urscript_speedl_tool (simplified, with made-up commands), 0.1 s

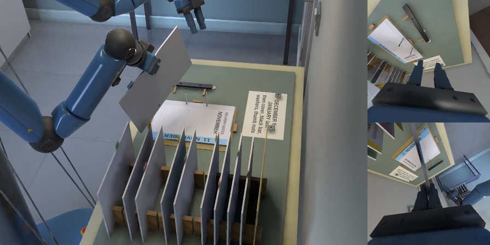R -138 832 1138, 24 77 60, -81 -18 56, 8. L -3 970 1556, 29 89 -36, 78 0 62, 30. Base. Camera 1214, -4 68 73, 100 6 0

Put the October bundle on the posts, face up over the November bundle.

right: speedl(in_tool([-0.155, 0.034, 0.113, 0.11, -0.11, 0.68]), a=5)
right: rq_move(255)
left: speedl(in_tool([0.000, 0.000, 0.000, 0.00, 0.00, 0.00]), a=5)
left: rq_move(173)
set_base([0.000, 0.000, 0.00])
